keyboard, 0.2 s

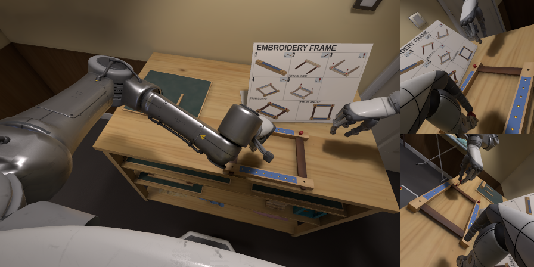R 476 524 367, -4 100 1, -97 -4 23, 17, tips 15 28 134, 17 74 135, 7 47 80, -11 43 71. L 183 532 321, 2 100 2, -73 3 -68, 2, tips 16 -37 134, 18 -61 136, 7 -49 67, -11 -46 60. Base. Head 13 55. Camera 632, 0 82 57, 100 0 0

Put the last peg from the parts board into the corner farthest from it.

L> d41 s23 x2
